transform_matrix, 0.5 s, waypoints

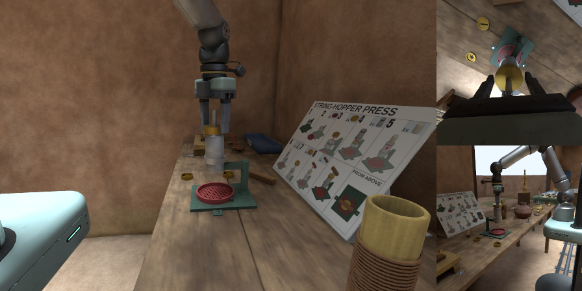R 420 296 969, 0 0 -100, 59 -81 0, 68. Base. Camera 382 -229 1052, 9 96 -25, 100 -9 -1
matrix: 0.810 0.587 -0.004 0.420 0.587 -0.810 0.001 0.296 -0.003 -0.003 -1.000 0.969; gripper: 0.068
base: 0.000 0.000 0.000

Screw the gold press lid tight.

matrix: 0.807 0.590 -0.004 0.420 0.590 -0.807 -0.002 0.296 -0.004 -0.001 -1.000 0.968; gripper: 0.028
